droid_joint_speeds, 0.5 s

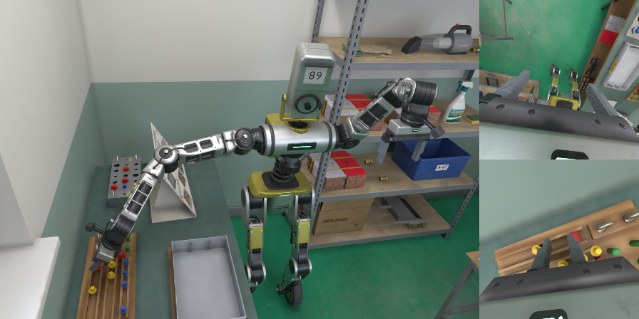R joints 50 83 -75 55 65 -59 84, 298 -783 82, -8 -54 -84, -99 14 0, 32. L joints 153 14 -135 57 -30 109 -151, 437 160 546, 0 0 -100, 0 -100 0, 110. Torso joints 440. Base. Camera 1209 -538 1109, -80 21 -56, 21 97 7

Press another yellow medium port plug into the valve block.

[0.17, -0.49, 0.11, -0.72, -0.08, 0.12, -0.52, 0.71, 0.00, 0.00, 0.00, 0.00, 0.00, 0.00, 0.00, 0.00, 0.000, 0.000, 0.000, 0.000]
